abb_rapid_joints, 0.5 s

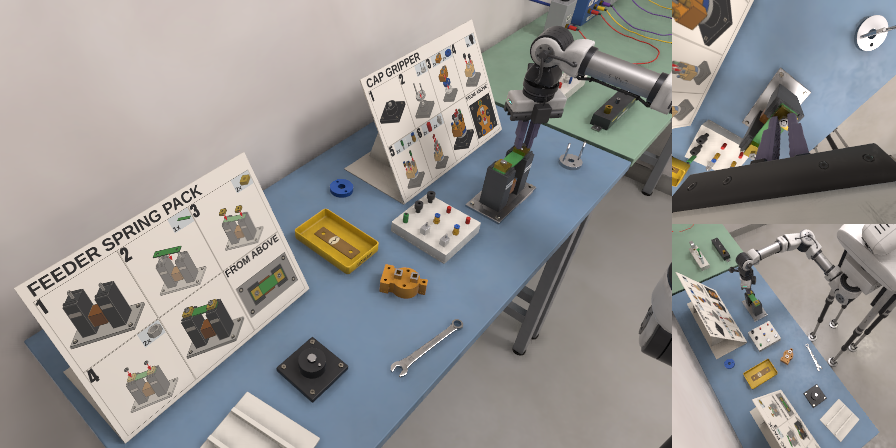R joints 83 113 -87 86 -67 94 45, 674 -331 1020, 1 0 -100, -65 -76 0, 12. Torso joints 581. Base. Camera 305 697 1736, 48 -53 -69, -74 -67 0
MoveAbsJ [83.3,112.8,-87.0,86.0,-67.3,94.1,44.6], vmax, fine, tool0;
g_MoveTo 12.2;
Set_torso [580.6];
Set_base [0.0,0.0,0.0];

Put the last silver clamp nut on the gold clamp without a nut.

MoveAbsJ [83.4,112.4,-86.7,86.3,-67.6,94.2,109.7], vmax, fine, tool0;
g_MoveTo 0.0;
